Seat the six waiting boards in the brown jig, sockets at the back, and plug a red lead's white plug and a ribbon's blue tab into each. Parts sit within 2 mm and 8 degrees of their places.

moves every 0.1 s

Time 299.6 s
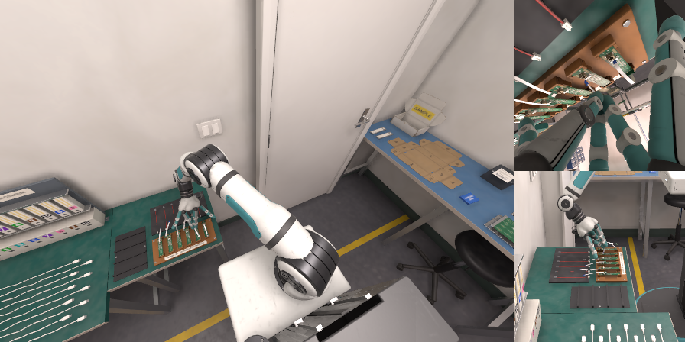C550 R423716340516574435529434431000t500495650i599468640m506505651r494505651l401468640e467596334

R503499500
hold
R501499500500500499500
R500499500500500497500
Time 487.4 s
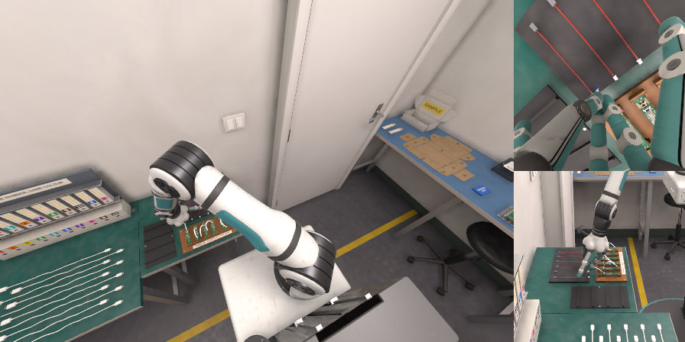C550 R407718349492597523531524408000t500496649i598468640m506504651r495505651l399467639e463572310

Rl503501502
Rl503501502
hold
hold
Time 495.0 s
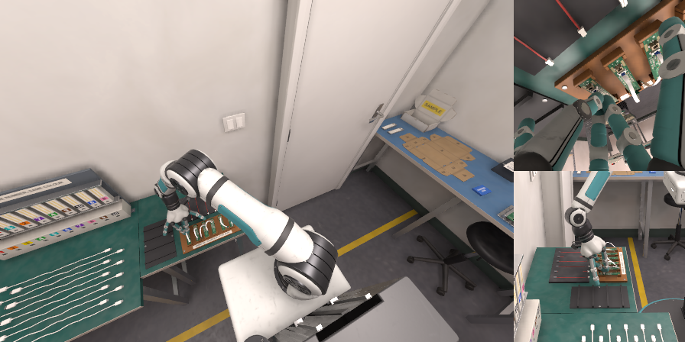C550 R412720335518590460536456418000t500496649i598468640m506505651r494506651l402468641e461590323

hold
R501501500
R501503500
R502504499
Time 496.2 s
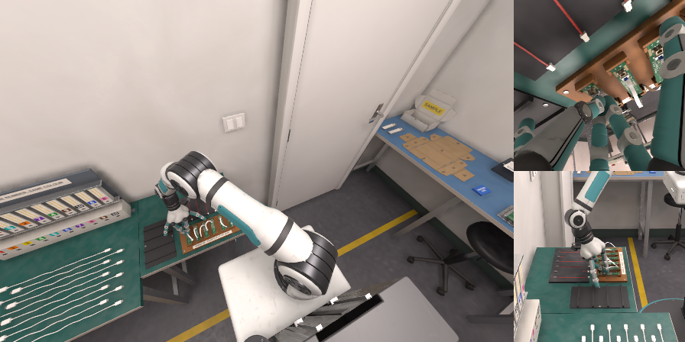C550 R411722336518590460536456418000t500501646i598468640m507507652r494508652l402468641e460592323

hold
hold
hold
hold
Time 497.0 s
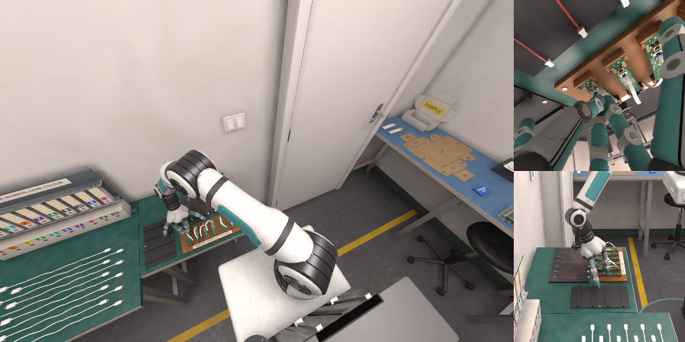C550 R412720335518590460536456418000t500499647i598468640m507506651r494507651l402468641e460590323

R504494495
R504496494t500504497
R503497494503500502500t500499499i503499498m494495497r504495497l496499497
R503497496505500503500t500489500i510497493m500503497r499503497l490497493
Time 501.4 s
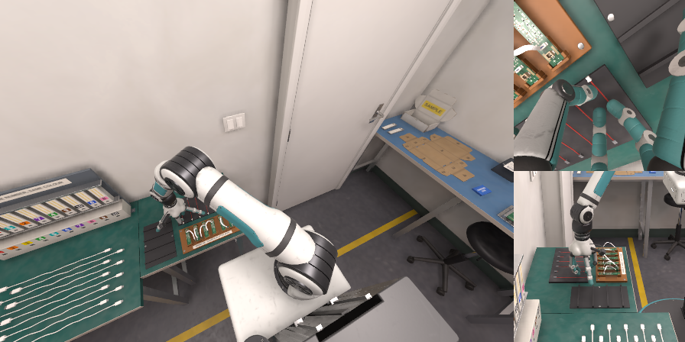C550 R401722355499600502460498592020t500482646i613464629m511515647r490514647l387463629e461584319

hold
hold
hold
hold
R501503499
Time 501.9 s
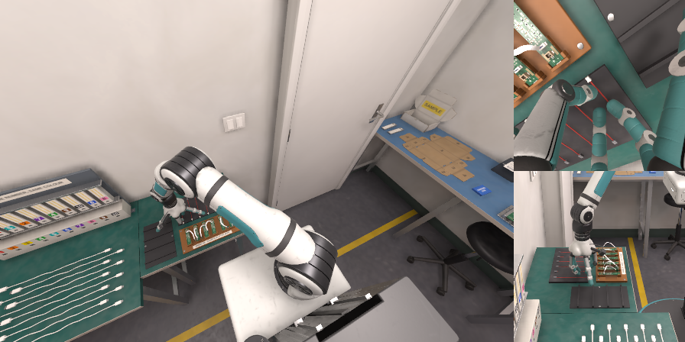C550 R400722355499600502459498591020t500482646i613464629m511515647r490514647l387463629e461584319

R501507499
R501506499
R501503499
R501502499
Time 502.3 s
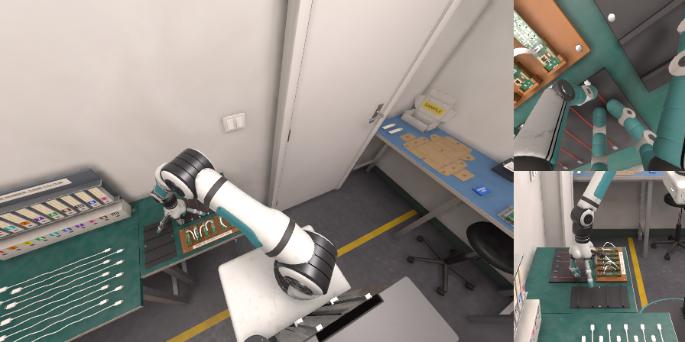C550 R400725355499600502459498591020t500482646i613464629m511515647r490514647l387463629e460586319

R502502499
R502501498
R503499496
R503498495
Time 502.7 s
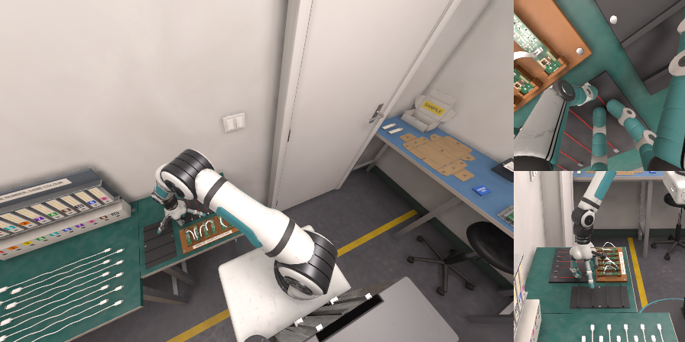C550 R401726354499600502459498591019t500482646i613464629m511515647r490514647l387463629e460586319

R503498496
R502498498
R502497499
R502497498
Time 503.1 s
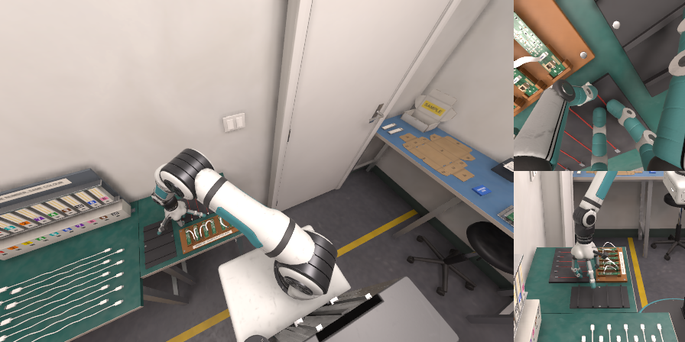C550 R401725353499600502459498591020t500482646i613464629m511515647r490514647l387463629e460585318

R503498496
R503499495
R503499496
R502500498
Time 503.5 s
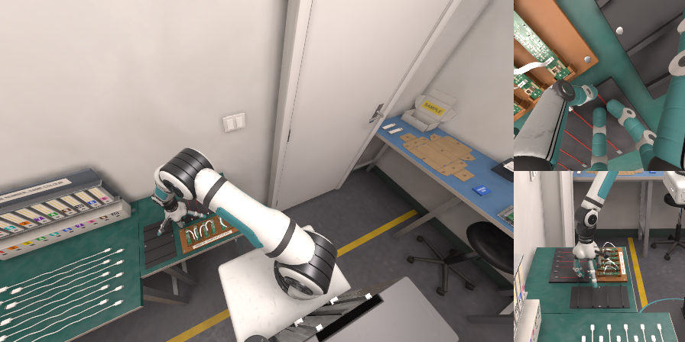C550 R402725351499600502459498591020t500482646i613464629m511515647r490514647l387463629e460584318

R501501499
R501502499
R501502499t500501500m499498500r501498500
Rm499499500r501499500
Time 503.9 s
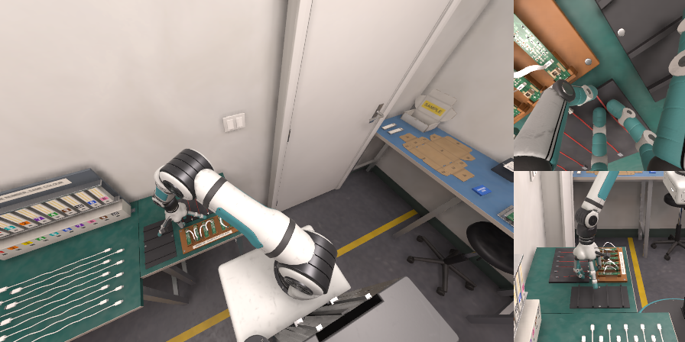C550 R402726351499600502459498591019t500482646i613464629m511514647r490514647l387463629e460585318

R501499499t500504498i497500502m498497498r502496498l503501503
R502499498t500504498i494501505m498497498r503496498l506502505
R502499498i494502505r502497498l506502505
R502499498i495502504l506502505
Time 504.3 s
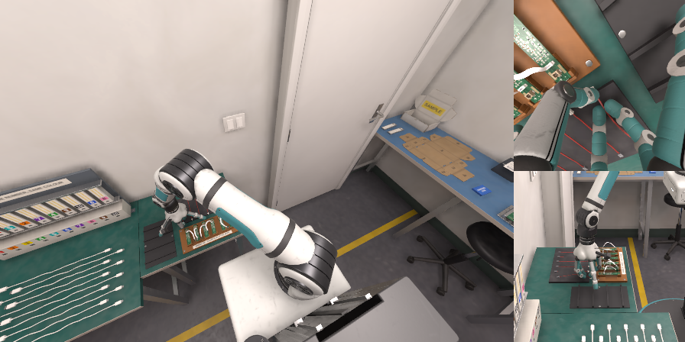C550 R402726351499600502459498591012t500486645i609464632m509512645r492511645l391465632e460585318

Rt500501500i494502504l506502505
R501497500t500497502i506498495m501502502r499501502l494498495
R501495500m501502501r499502501
R501494501t500501499i504499497m499499499r501499499l496499496
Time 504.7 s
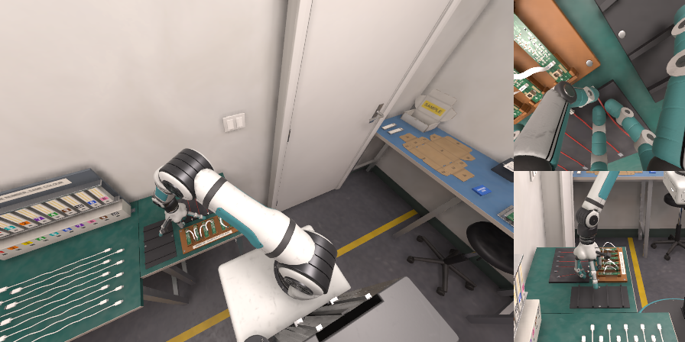C550 R402726350499600502459498591013t500485646i608465633m509512646r492511646l392465633e460584318

R501494501t500504498i496501504m498497498r502497498l504501503
R500494501i494502505r502498499l506502505
R500494500i494502505l506502504
R501494500i495502504l506502505
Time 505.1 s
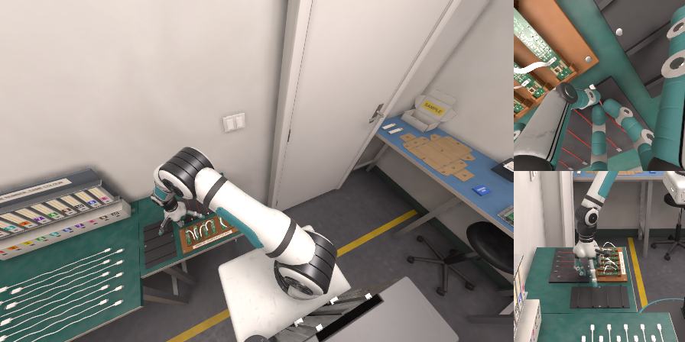C550 R402724351499600502459498591008t500488644i606466635m508510645r493509645l395466635e461583317

R501494500i495502504l506502504
Ri495502503
Ri497501502l504501503
Ri498501501
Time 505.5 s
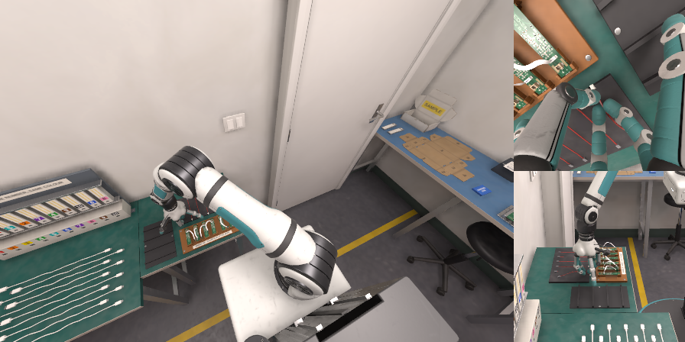C550 R402722351499600502459498591008t500488644i600468639m508510645r493509645l400468639e461582317

Ri498501501
Rm498499499r501499499l502501501
R502498500t500503498i495501503m497497498r502497498l502501501
R502497500i494501503r503497498l503501502
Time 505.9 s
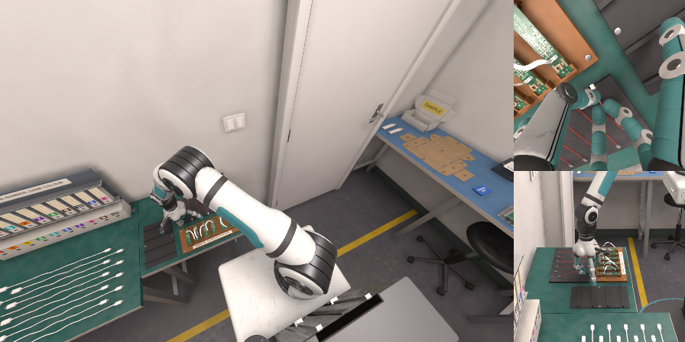C550 R402722351499600502459498591007t500488644i598469640m508510645r493509645l403468641e461582317

R501496500i494502503l505502503
R501496499t500501500i495502503
R501496499
Ri498501501l502501501
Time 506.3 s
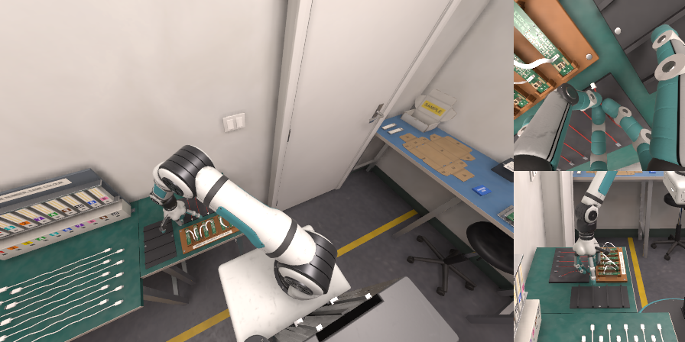C550 R402721351499600502459498591003t500491643i591471644m507507644r494507644l407470644e461581317

R501498500i498500501l502500501
R501498500t500501500
Ri499500500l502500501
hold
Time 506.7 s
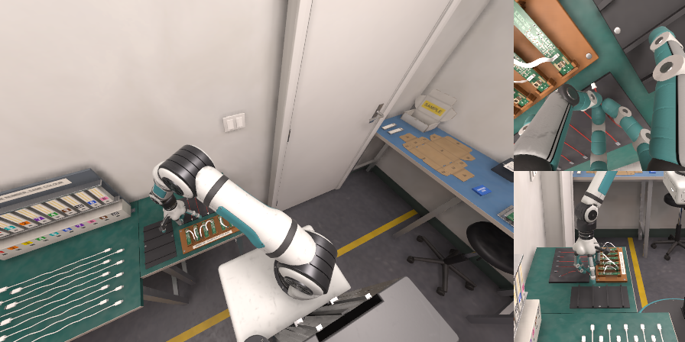C550 R402721351499600502459498591002t500492643i589471645m507507644r494507644l409470645e461581317

Rm497499499
Rr503499499
Rt500501499m497498499r503498499
hold
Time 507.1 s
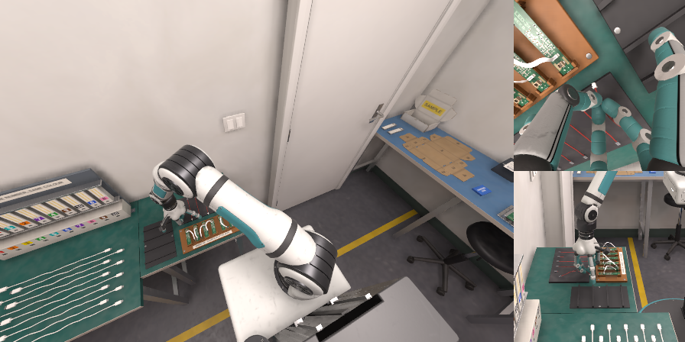C550 R402721351499600502459498591002t500492643i589471645m507507644r494506644l410470645e461581317

hold
Rt500501500
hold
Rt500502499m496498498r503498498
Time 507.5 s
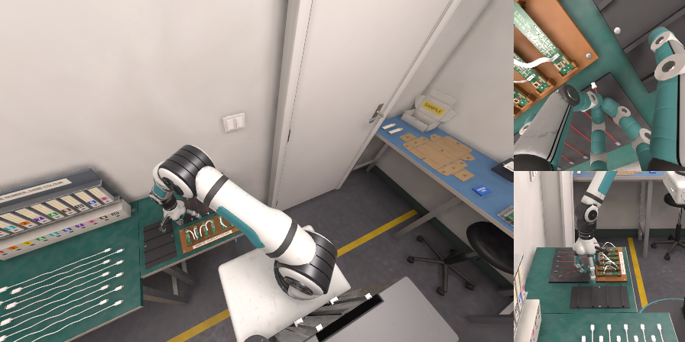C550 R402721351499600502459498591001t500493643i589471645m507506644r494506644l410470645e461581317

hold
Rt500502499
hold
hold
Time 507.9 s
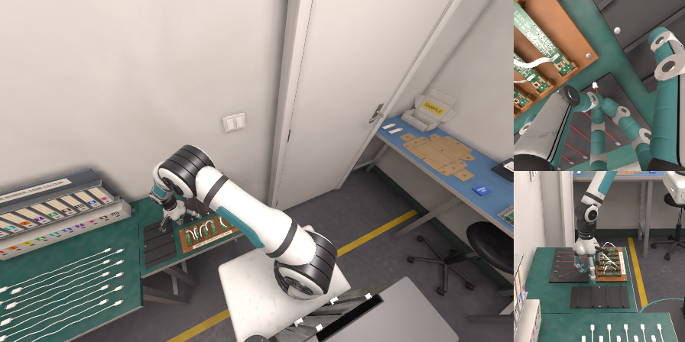C550 R402721351499600502459498591000t500493642i589471645m507506644r494505644l410470645e461581317

hold
hold
R504500498497500499500
R506501496494500497500
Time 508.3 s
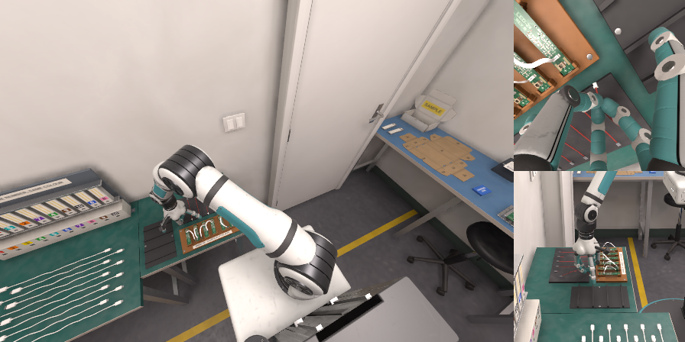C550 R402721351500600500459500591000t500493642i589471645m507506644r494505644l410470645e461581318

R506501495492500497500
R506501495492500497500
R507502495492500496500
R506501495493500497500
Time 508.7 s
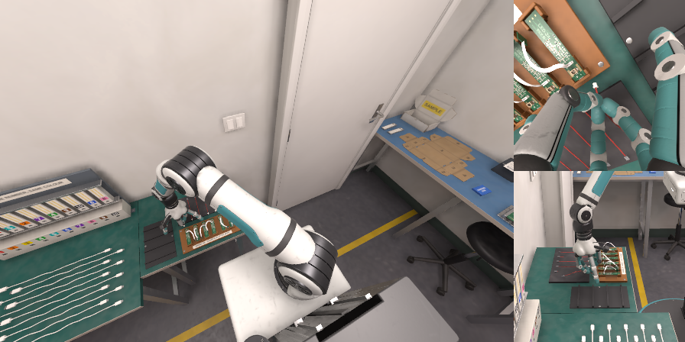C550 R405722348505599488460513591000t500493642i589471645m507506644r494505644l410470645e461585320

R505499495495500498500
R504498495
R503498495
R503497494
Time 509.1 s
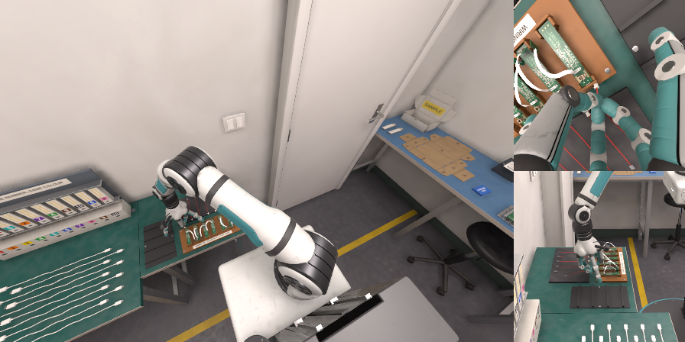C550 R406722346507598484460518590000t500493642i589471645m507506644r494505644l410470645e461585320

R503497495
R504498495
R503497495
R503497495
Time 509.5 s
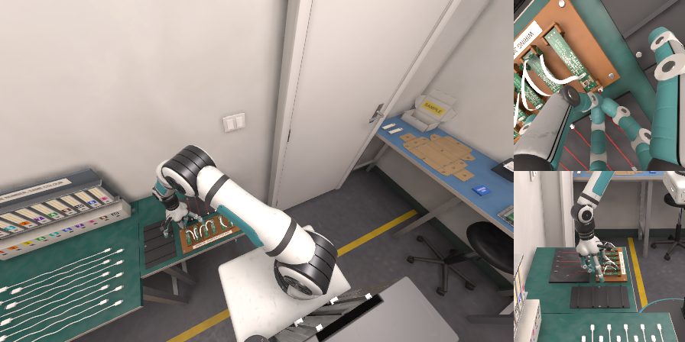C550 R407721344507598484460518590000t500493642i589471645m507506644r494505644l410470645e461583319

R504497494
R504498494
R503498495
R502499496
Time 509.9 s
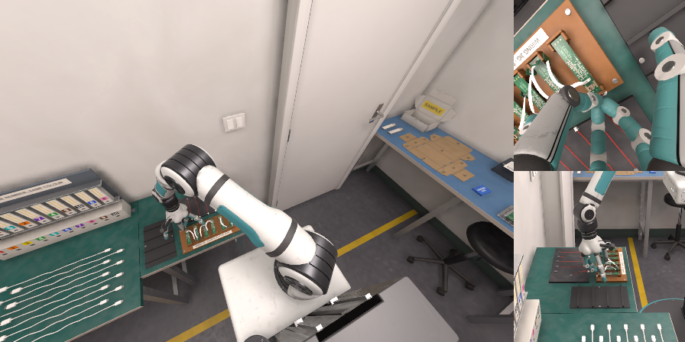C550 R408721342507598484460518590000t500494642i589471645m507506644r494505644l410470645e462582318

R502499496
hold
R500498502
R498498507
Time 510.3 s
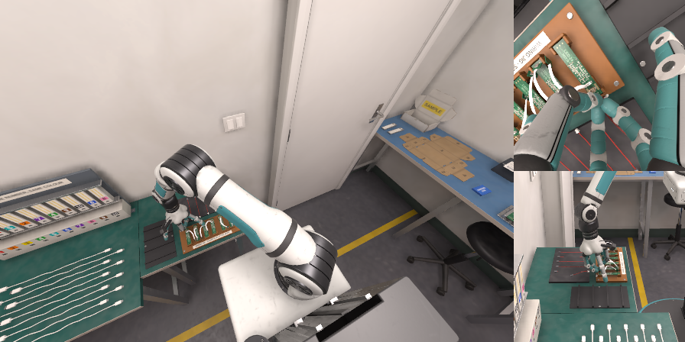C550 R408721341507598484460518590000t500494642i589471645m507506644r494505644l410470645e462581318

R497498510502500501500
R496498510504500502500
R494498511507500503500
R493499511509500504500
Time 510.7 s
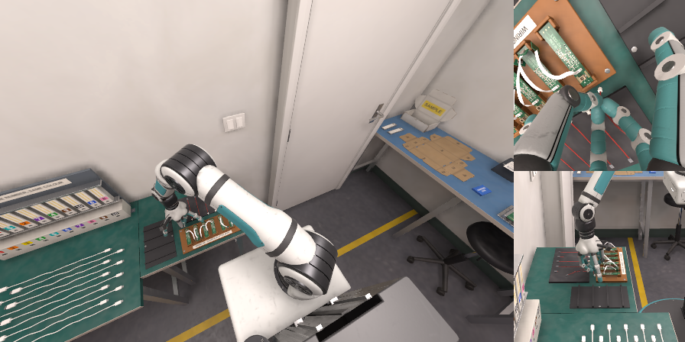C550 R406721346505599490460511591000t500494642i589471645m507506644r494505644l410470645e462582319

R493499512510500505500
R494498511509500505500
R497498506506500503500
R499499502
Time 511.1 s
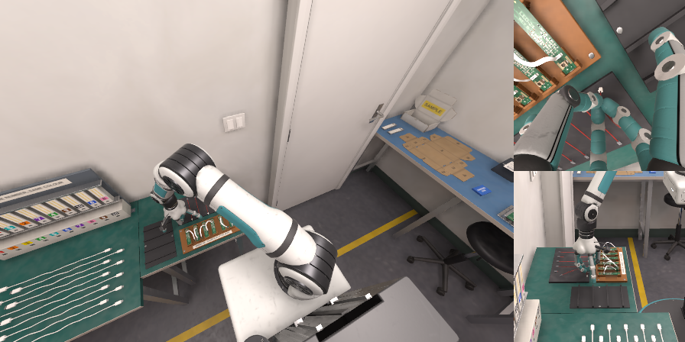C550 R403720351499600502459498591000t500494642i589471645m507506644r494505644l410470645e462580317

R501499500
hold
hold
hold
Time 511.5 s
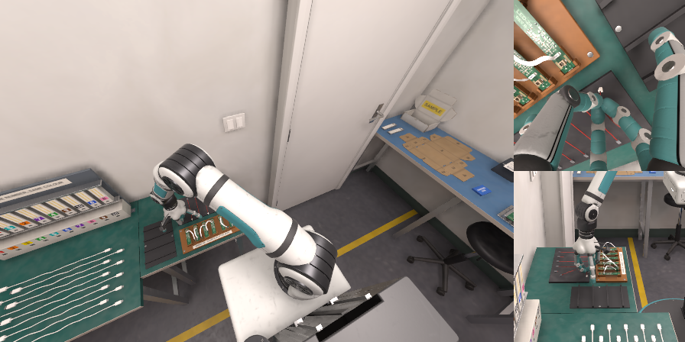C550 R402720351499600502459497591000t500494642i589471645m507506644r494505644l410470645e462580317

R502493500
R502485500
R501474499
R501466499500496500500
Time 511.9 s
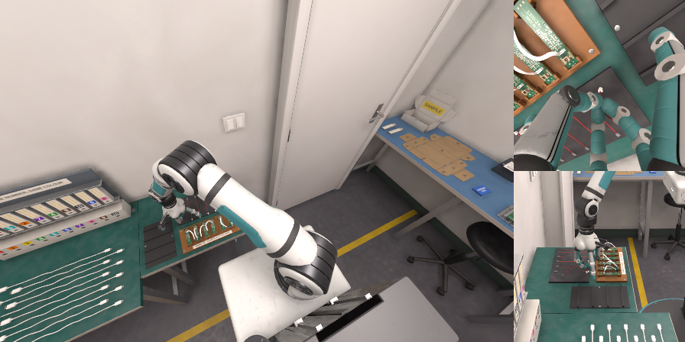C550 R403714351499600502459497591000t500494642i589471645m507506643r494505644l410470645e464576316

R502468498500481500500
R504475496500466499500
R504483495500456499500
R505490494499452499500
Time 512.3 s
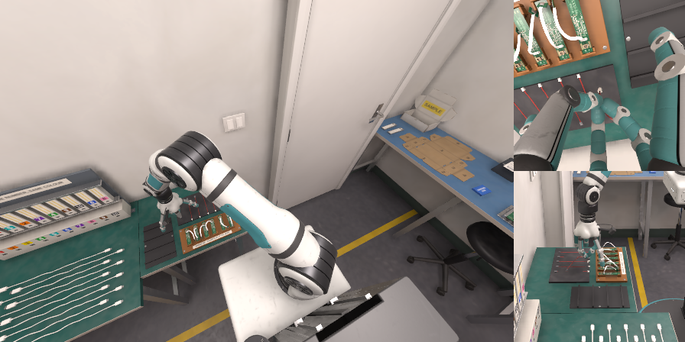C550 R403703350498600502423497564000t500494642i589471645m507506643r494505644l410470645e468568314

R505495494499451499500
R505496494500450499500
R504497492500450498500
R503497491500450497500
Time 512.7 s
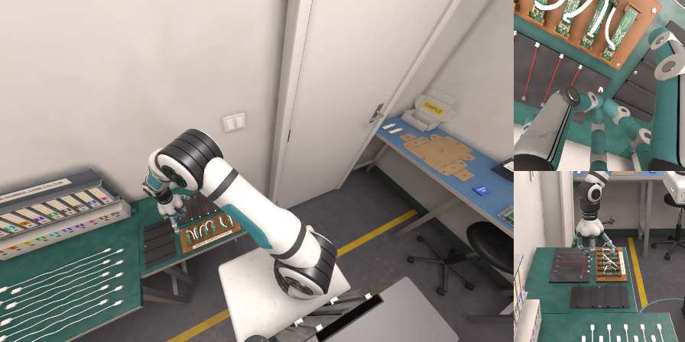C550 R405702347500600500400500493000t500494642i589471645m507506643r494505644l410470645e468566312

R503498490501451497500
R503499489501451496500
R503500488502450495500
R502501487504450496500
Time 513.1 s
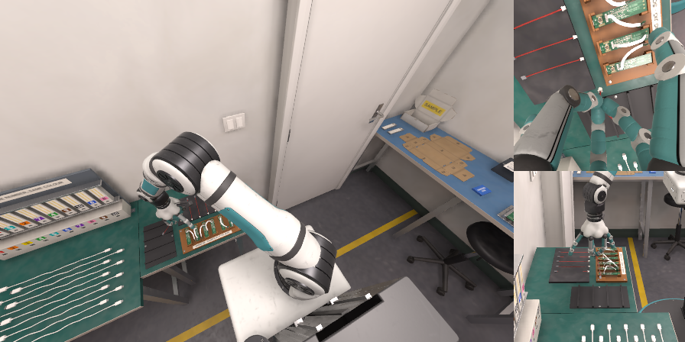C550 R406702343505600504434506425000t500494642i589471645m506506643r494505644l410470645e467566309

R502501486505451497500
R502501484506451497500
R502502484507451498500
R503503485507453499500
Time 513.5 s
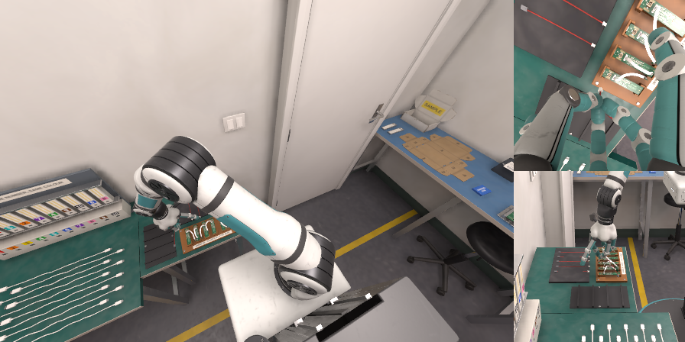C550 R406703337502599516504516401000t500494642i589471645m506506643r494505643l410470645e467563303

R503507487505461499500
R503510490504472500500
R503516494502486501500
R503520497501496501500
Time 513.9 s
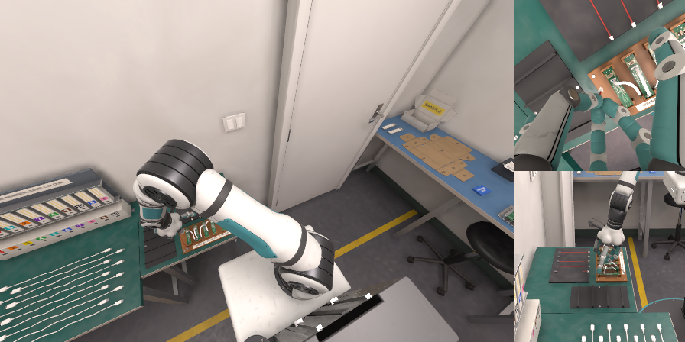C550 R407708333494598521546522414000t500494642i589471645m506506643r494505643l410470645e466563301

R503522498500499500500
R503521497
R503512498
hold
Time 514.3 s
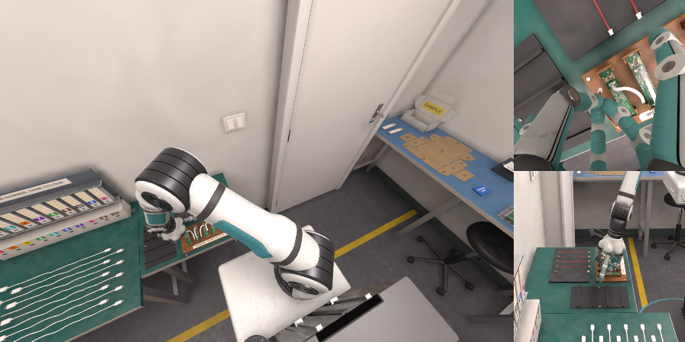C550 R407717332494598521547521414000t500494642i589471645m506506643r494505643l410470645e462568301

hold
R501499500
hold
hold
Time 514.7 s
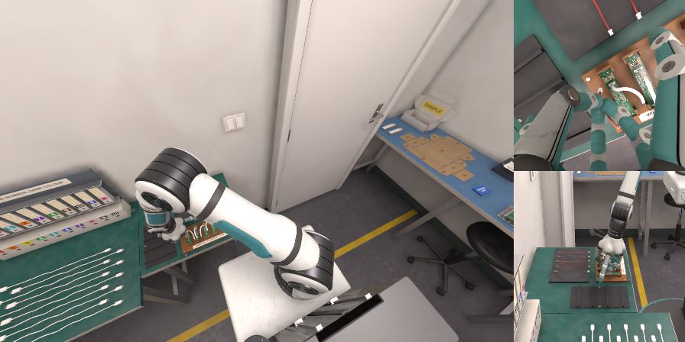C550 R407717332494598521546521414000t500494642i589471645m506506643r494505643l410470645e462568302

hold
hold
R503499501501501500500
R504500502
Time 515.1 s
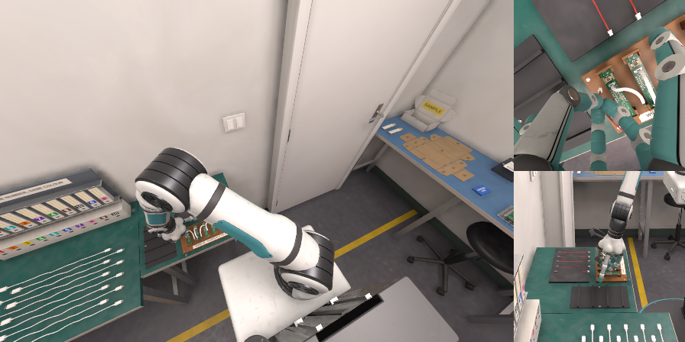C550 R408717332494597522546522414000t500494642i589471645m506506643r494505643l410470645e462568302

R505500503501501501500
R505500504502501501500
R505500503
R505500502501501500500
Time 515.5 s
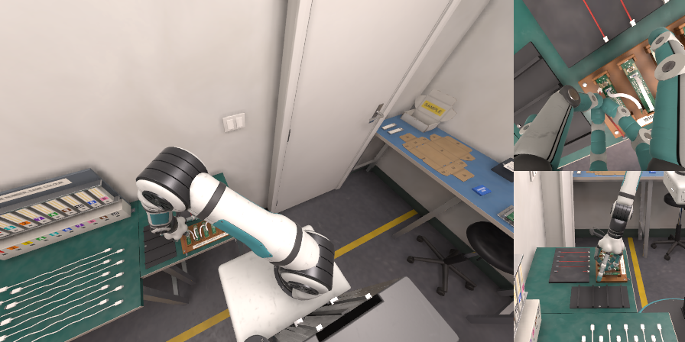C550 R409717334494597524545524414000t500494642i589471645m506506643r494505643l410470645e462568302

R504500503502501500500
R504500503
R503501501
R502501500
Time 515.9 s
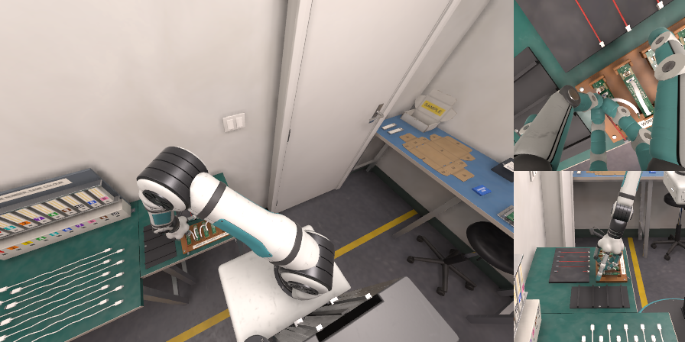C550 R411718335494597525544525414000t500494642i589471645m506506643r494505643l410470645e462569302

R501500499
R501499498
R501499498
R501499498
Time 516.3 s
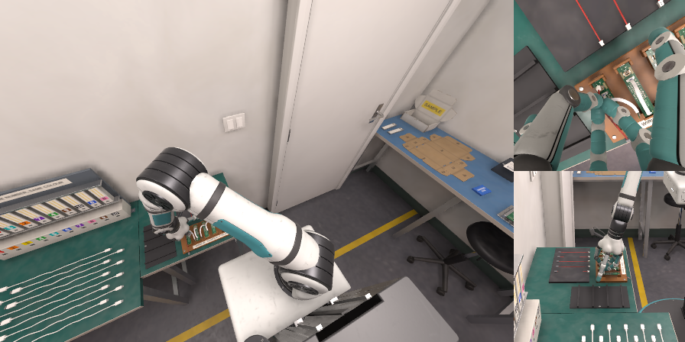C550 R411718335494597525544525414000t500494642i589471645m506506643r494505643l410470645e462569302

R501500498
hold
R500499499
R500499498
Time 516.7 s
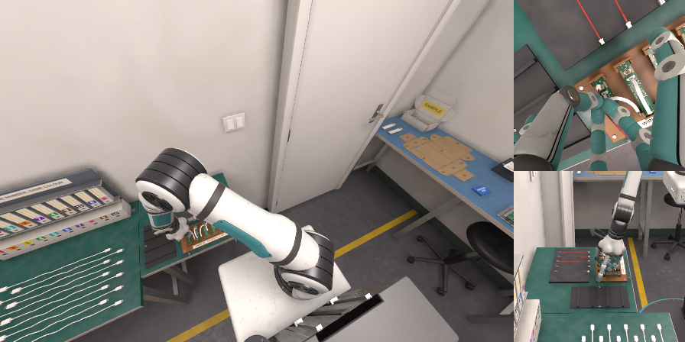C550 R410719334494597525544525414000t500494642i589471645m506506643r494505643l410470645e462569302

hold
hold
hold
R501497501
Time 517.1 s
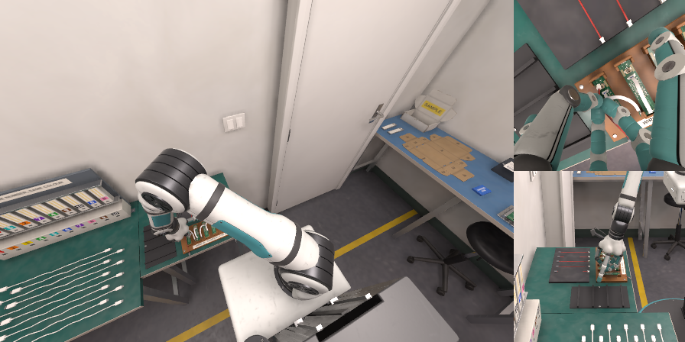C550 R410719334494597525544525414000t500494642i589471645m506506643r494505643l410470645e461569302

R502496502
R503495503
R503496502
hold
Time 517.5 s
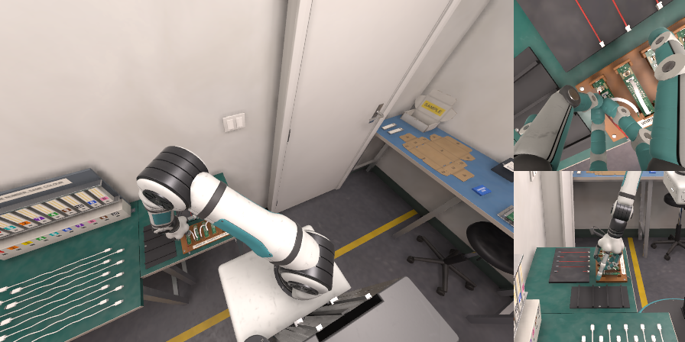C550 R411717335494597525544525414000t500494642i589471645m506506643r494505643l410470645e462568302

hold
R501500499
R501500498
hold
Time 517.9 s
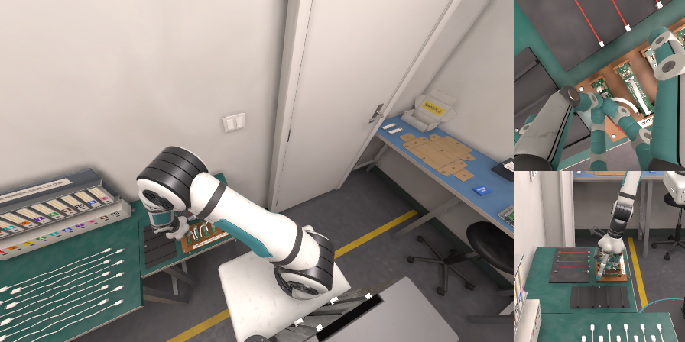C550 R411718335494597525544525414000t500494642i589471645m506506643r494505643l410470645e462568302

R502499498
R501499498
hold
R500500499
